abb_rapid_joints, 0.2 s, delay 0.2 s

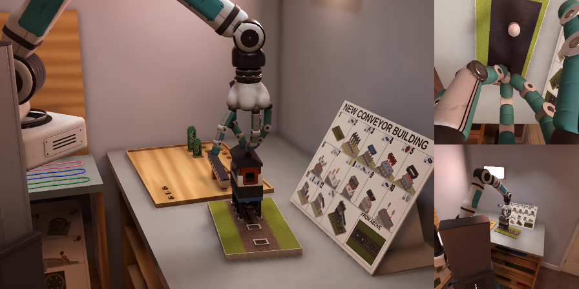R joints 57 26 103 0 52 38, 346 -445 209, 0 0 -100, -9 -100 0, 7, tips 0 -12 146, 90 -30 145, 7 9 146, -7 10 146, -90 -29 145. Torso joints 763. Base. Camera -912 -1141 661, 81 50 -30, 52 -85 -2
MoveAbsJ [57.3,25.6,102.8,-0.1,51.7,37.8], vmax, fine, tool0;
g_MoveTo 7.2;
Set_thumb [0.0,-11.7,146.1];
Set_index [89.8,-29.5,144.5];
Set_middle [6.8,8.6,146.4];
Set_ring [-7.1,9.9,146.3];
Set_little [-90.1,-29.2,144.9];
Set_torso [762.6];
Set_base [0.0,0.0,0.0];

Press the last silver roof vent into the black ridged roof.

MoveAbsJ [57.3,26.3,103.0,-0.1,50.8,37.8], vmax, fine, tool0;
g_MoveTo 0.0;
Set_thumb [0.0,2.3,137.6];
Set_index [89.6,-29.4,144.6];
Set_middle [-0.9,-1.8,138.7];
Set_ring [0.3,-0.4,139.0];
Set_little [-89.7,-29.0,145.1];
Set_base [0.1,0.0,0.0];
